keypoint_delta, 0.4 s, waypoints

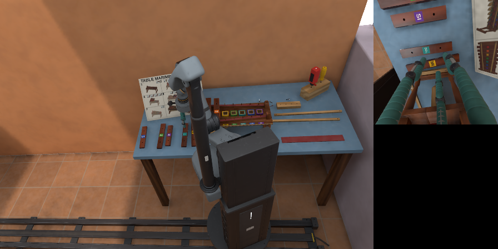R -179 1232 1166, -3 100 4, -50 -5 87, 54. Base. Camera 1329, -11 73 68, 99 15 0

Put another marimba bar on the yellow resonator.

R519565503507497492506503492
